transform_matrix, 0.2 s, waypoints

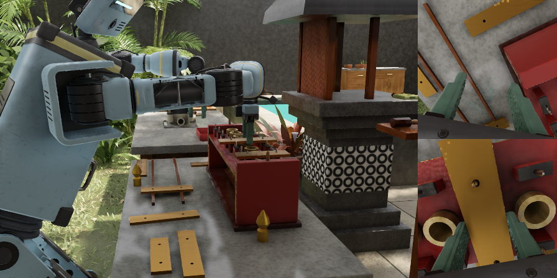R 618 -79 209, 0 0 -100, -36 -93 0, 48. L 618 297 240, 0 0 -100, 50 -86 1, 53. Base. Camera -147 -1200 506, 47 86 -22, 88 -48 -1
right matrix: 0.935 -0.355 0.000 0.618 -0.355 -0.935 0.004 -0.079 -0.002 -0.003 -1.000 0.209; gripper: 0.048
left matrix: 0.865 0.502 0.003 0.618 0.502 -0.865 -0.005 0.297 0.000 0.006 -1.000 0.240; gripper: 0.053
base: 0.000 0.000 0.000

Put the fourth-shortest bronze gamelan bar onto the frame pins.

right matrix: 0.935 -0.355 0.000 0.617 -0.355 -0.935 0.002 -0.079 -0.001 -0.002 -1.000 0.209; gripper: 0.058
left matrix: 0.865 0.502 0.004 0.618 0.502 -0.865 -0.006 0.297 0.001 0.007 -1.000 0.240
